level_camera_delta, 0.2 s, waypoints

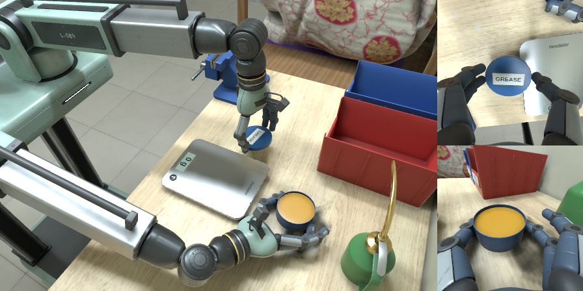R 134 601 337, 85 21 49, 52 -12 -85, 92, tips 0 -64 145, 12 61 147, -12 29 148. L 58 550 526, 8 99 -8, -65 0 -76, 78, tips 0 46 146, 12 -49 147, -12 -51 146. Camera 624, -5 74 67, 100 6 0

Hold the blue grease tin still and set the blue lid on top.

R500501500501501501498t500501500i500500500m500498500 L525497438494512493485t500496500i500501500m500505500
